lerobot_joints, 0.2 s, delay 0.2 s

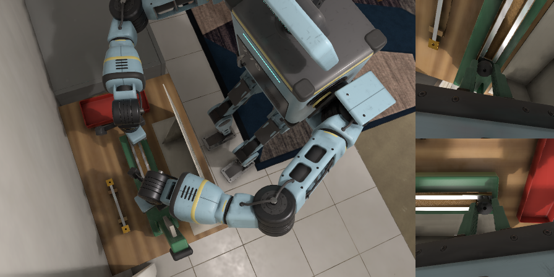R joints 95 22 -85 86 -103 89 62, 514 -84 106, -1 0 -100, 3 -100 0, 26. L joints 115 21 -116 77 -80 69 -35, 558 137 105, 0 2 -100, -100 -2 0, 26. Torso joints 465. Base. Camera 637 288 1264, -27 -19 -94, -83 55 12
{"right_j1.pos": 94.6, "right_j2.pos": 21.8, "right_j3.pos": -84.7, "right_j4.pos": 86.1, "right_j5.pos": -102.9, "right_j6.pos": 88.9, "right_j7.pos": 62.3, "right_grip.pos": 23, "left_j1.pos": 114.6, "left_j2.pos": 20.8, "left_j3.pos": -115.7, "left_j4.pos": 77.4, "left_j5.pos": -79.7, "left_j6.pos": 69.3, "left_j7.pos": -35.2, "left_grip.pos": 23, "t1.pos": 464.7, "forward.pos": 0.0, "left.pos": 0.0, "turn_left.pos": 0.0}

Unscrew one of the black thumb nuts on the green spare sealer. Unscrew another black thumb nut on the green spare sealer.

{"right_j1.pos": 96.6, "right_j2.pos": 22.2, "right_j3.pos": -87.6, "right_j4.pos": 86.6, "right_j5.pos": -101.1, "right_j6.pos": 86.5, "right_j7.pos": 10.7, "right_grip.pos": 0, "left_j1.pos": 116.8, "left_j2.pos": 20.2, "left_j3.pos": -119.0, "left_j4.pos": 78.2, "left_j5.pos": -77.7, "left_j6.pos": 67.2, "left_j7.pos": 17.2, "left_grip.pos": 0, "t1.pos": 464.1, "forward.pos": -0.1, "left.pos": 0.0, "turn_left.pos": 0.0}
